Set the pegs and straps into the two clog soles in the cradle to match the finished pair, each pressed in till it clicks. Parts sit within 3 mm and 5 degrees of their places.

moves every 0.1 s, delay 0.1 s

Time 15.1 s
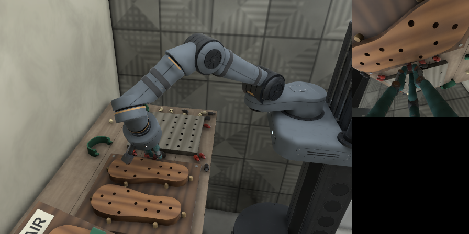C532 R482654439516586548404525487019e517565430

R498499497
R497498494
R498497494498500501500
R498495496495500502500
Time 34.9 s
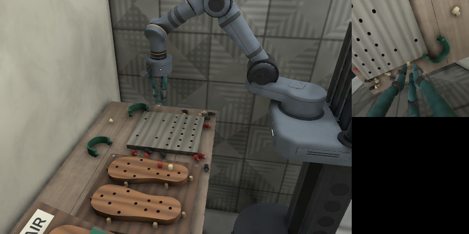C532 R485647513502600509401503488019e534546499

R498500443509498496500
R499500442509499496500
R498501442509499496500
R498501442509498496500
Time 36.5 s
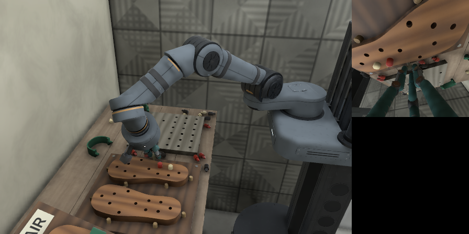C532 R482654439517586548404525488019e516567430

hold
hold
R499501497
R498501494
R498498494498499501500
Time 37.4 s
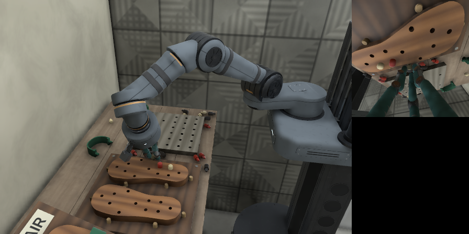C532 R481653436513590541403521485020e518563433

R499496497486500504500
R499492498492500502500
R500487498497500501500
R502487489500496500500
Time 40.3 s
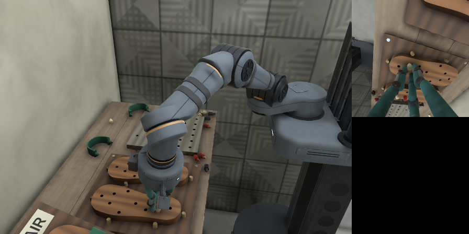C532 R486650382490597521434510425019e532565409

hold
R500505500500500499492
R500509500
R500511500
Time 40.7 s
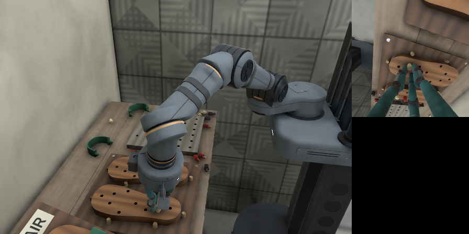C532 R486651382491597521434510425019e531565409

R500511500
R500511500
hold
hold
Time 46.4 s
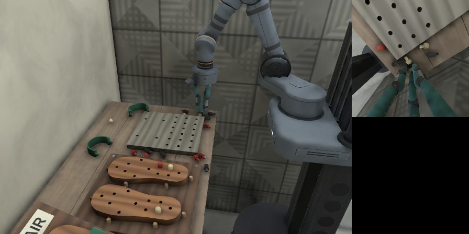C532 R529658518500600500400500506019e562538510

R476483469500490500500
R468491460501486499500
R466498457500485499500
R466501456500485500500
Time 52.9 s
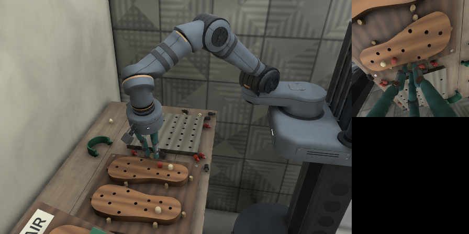C532 R480649435507597523402511482019e523556445

R477488493501489500500
R466494488503483500500
R460499486504480500500
R467505488503484500500
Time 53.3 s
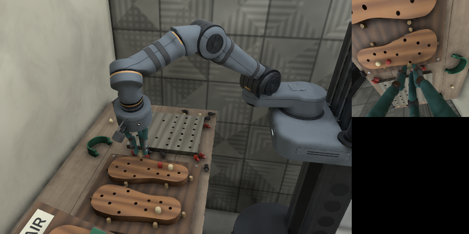C532 R469645432503597526408512464019e519559441

R477508493502490500500
R488505498
hold
R500500499
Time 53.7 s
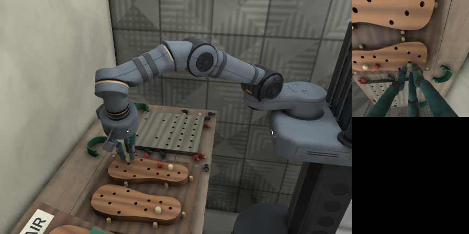C532 R461647429500596528413514453019e514569434

hold
hold
hold
R500503500499500501495
R500506500
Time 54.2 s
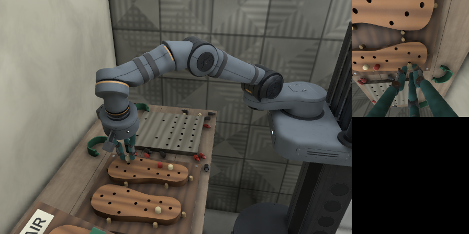C532 R461647429499596528413513453019e514569434

R500506503
R500506503
R500505501
R500504500
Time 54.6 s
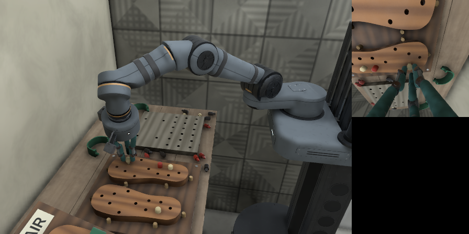C532 R461649430499596527413512453019e514568435

R500503499
hold
hold
R500505499499500499492
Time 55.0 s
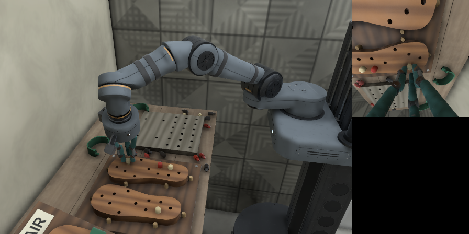C532 R461650430498596528413512453019e514569435

R500509499
R500511499
R500511499500500500500
R500511499
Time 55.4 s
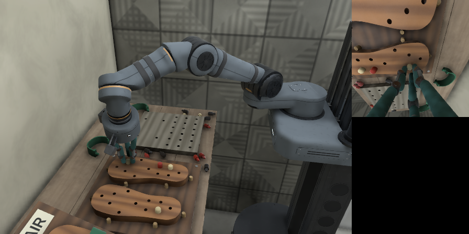C532 R461651430499596527413512453018e513569435

hold
hold
R500504500
R500501500500500500510
R500500500500500500509
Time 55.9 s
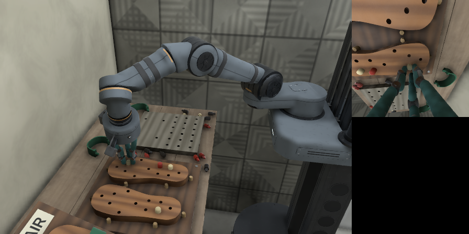C532 R461652430498596527413512453018e513569435

hold
hold
R500499500
R500491500
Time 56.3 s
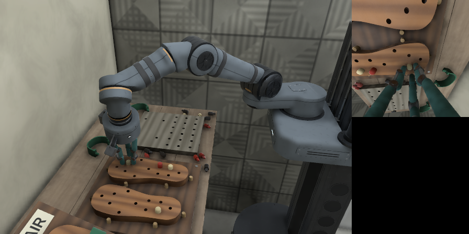C532 R461652430498596527413512453027e514569436

R502482504500501500500
R510482518498504501500
R518488535497507502522
R523494547496509502500
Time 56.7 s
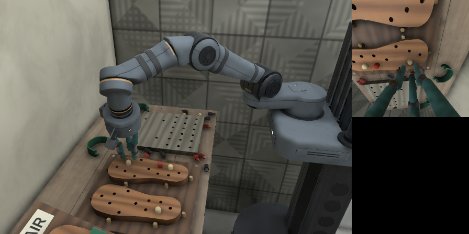C532 R462647431498596527412511454028e516564439

R526498550495510501500e522473549
R527500549495510501500e523477549
R527500550495510501500
R527500550495510501500
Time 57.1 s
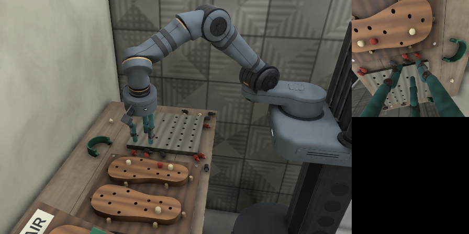C532 R474645453498598520406505467050e526551459

R527500550495511500500
R527500550495511500500
R526500549495510500500
R527500550496510500500
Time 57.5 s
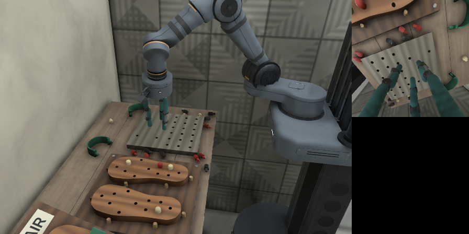C532 R484645472498599513402501480050e536543477

R527501549496510500500
R526503547496509500500
R525505547497508499500
R524507546497508499500
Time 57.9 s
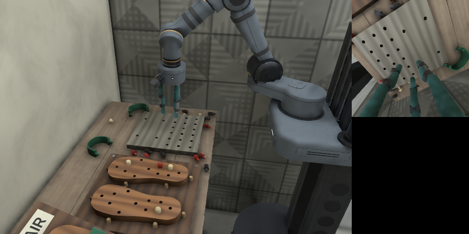C532 R496646494499600507400499495050e547539493

R523508543497507500500
R522509540498505500500
R520510537499504499500
R515509529499503499500
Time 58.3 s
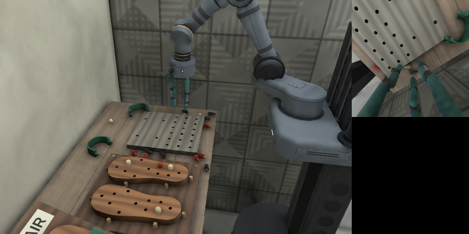C532 R507649515499600502400499506050e553539504

R510507520499502500500
R505503509
R502500503
hold
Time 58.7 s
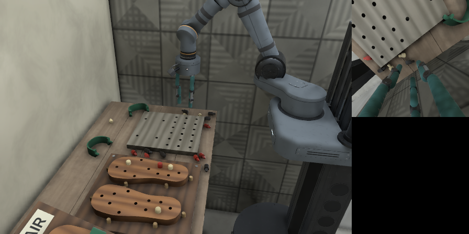C532 R512652524500600500400500510050e555540510

R500500500
hold
hold
R499511500500503500500
R499522501500504500500
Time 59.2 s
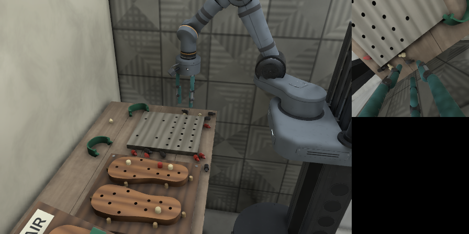C532 R513652524500600500400500510050e555539510

R500524502500503500500
R500518501
R500509500
R500502500501500500487
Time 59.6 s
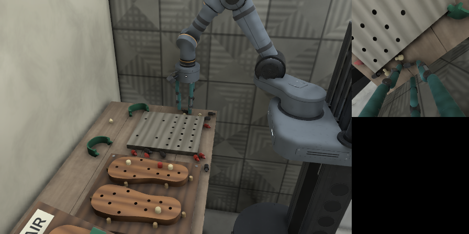C532 R512660525500600500401500514050e549543512

hold
hold
hold
hold
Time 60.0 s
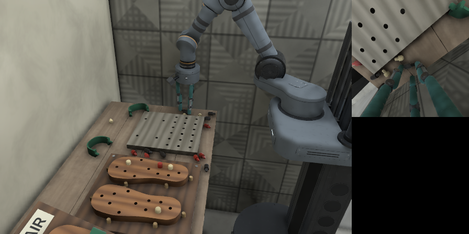C532 R512662525500600501401500514040e549543512

hold
R500499500
R499490498500499500500
R497480494500497500500
R490478482500489500500
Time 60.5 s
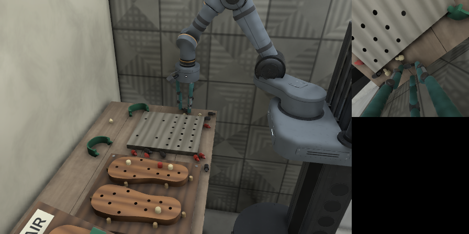C532 R512659524500600501401500513039e550542511

R483482468500481500500
R478491458500476499500e492502480
R475497454500473499500e485505478
R476500454499472500500
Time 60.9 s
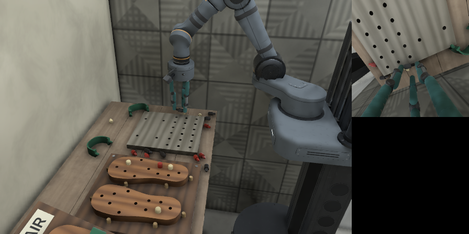C532 R504652510500600501401500483039e550540504

R475501454499472500500
R475501454500472500500
R475500455500473500500
R478501458499476500500
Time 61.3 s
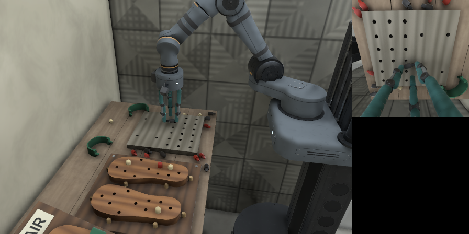C532 R493652490501600501417501444039e541543493

R481504464499479500500
R488510478499487501500
R495513491500494501500
R499509499
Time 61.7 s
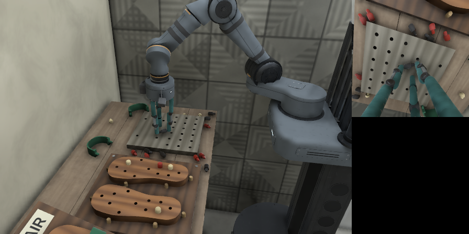C532 R486654477501600501434501425039e534547484

R500503500499500501511
hold
hold
hold
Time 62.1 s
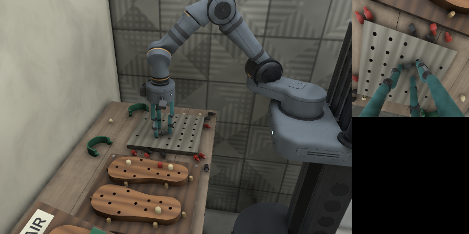C532 R486657477500600500435500424047e533548484

R500498500
R500489500
R500478500500503500500
R501471499500517500500
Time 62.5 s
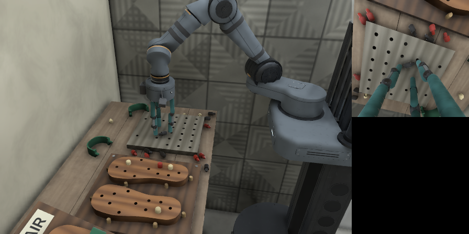C532 R486654477499600500434500424050e534547484

R503472499500532499480
R504483499500543499500
R505494498500550500500
R505500497501552500500
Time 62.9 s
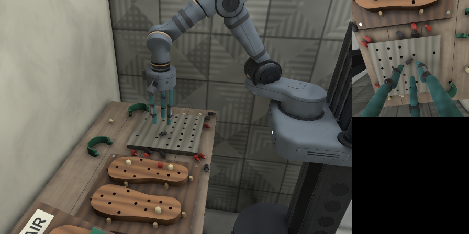C532 R487644476500600500406500467040e539542484

R505501497501552500500
R505502498500549500500
R505504499500544500500
R504507498500534500500e500502501
